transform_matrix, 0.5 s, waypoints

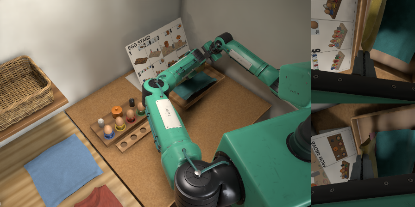R 842 -213 130, 42 19 -89, -82 -34 -46, 2. L 771 -27 123, 40 19 -89, -83 -34 -45, 2. Base. Camera -76 412 1070, 58 -21 -79, -33 -94 1
right matrix: 0.391 -0.821 0.416 0.842 -0.920 -0.343 0.189 -0.213 -0.013 -0.457 -0.890 0.130; gripper: 0.002
left matrix: 0.389 -0.828 0.404 0.771 -0.921 -0.339 0.192 -0.027 -0.022 -0.447 -0.894 0.123; gripper: 0.002
base: 0.000 0.000 0.000

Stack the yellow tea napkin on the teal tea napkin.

right matrix: 0.390 -0.828 0.404 0.790 -0.921 -0.345 0.182 -0.234 -0.012 -0.443 -0.896 0.081; gripper: 0.005
left matrix: 0.389 -0.835 0.389 0.719 -0.921 -0.341 0.190 -0.050 -0.026 -0.432 -0.901 0.075; gripper: 0.000
